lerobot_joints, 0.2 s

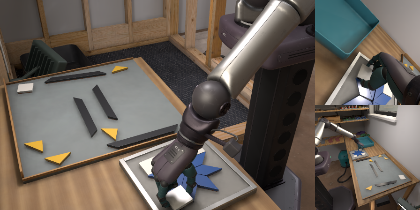R joints -69 68 -43 79 45 25 12, 536 389 38, -14 -1 -99, 99 9 -14, 30, tips 14 15 124, 15 75 126, 7 44 67, -10 41 59, -21 40 54. Torso joints 691. Base. Camera 794 858 650, -34 -75 -57, -91 41 0
{"j1.pos": -68.8, "j2.pos": 68.1, "j3.pos": -43.4, "j4.pos": 78.9, "j5.pos": 45.1, "j6.pos": 25.3, "j7.pos": 12.5, "grip.pos": 31, "thumb_x.pos": 13.8, "thumb_y.pos": 15.0, "thumb_z.pos": 124.1, "index_x.pos": 15.0, "index_y.pos": 75.5, "index_z.pos": 125.6, "middle_x.pos": 6.6, "middle_y.pos": 43.7, "middle_z.pos": 67.0, "ring_x.pos": -10.1, "ring_y.pos": 41.5, "ring_z.pos": 59.5, "little_x.pos": -21.5, "little_y.pos": 40.5, "little_z.pos": 54.2, "t1.pos": 691.2, "forward.pos": 0.0, "left.pos": 0.0, "turn_left.pos": 0.0}

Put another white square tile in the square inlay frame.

{"j1.pos": -68.9, "j2.pos": 68.0, "j3.pos": -43.4, "j4.pos": 78.9, "j5.pos": 45.1, "j6.pos": 25.3, "j7.pos": 12.5, "grip.pos": 29, "thumb_x.pos": 13.8, "thumb_y.pos": 15.0, "thumb_z.pos": 124.1, "index_x.pos": 15.0, "index_y.pos": 75.5, "index_z.pos": 125.6, "middle_x.pos": 6.6, "middle_y.pos": 43.7, "middle_z.pos": 66.9, "ring_x.pos": -10.4, "ring_y.pos": 41.0, "ring_z.pos": 60.1, "little_x.pos": -21.1, "little_y.pos": 40.3, "little_z.pos": 54.7, "t1.pos": 691.3, "forward.pos": 0.0, "left.pos": 0.1, "turn_left.pos": 0.0}
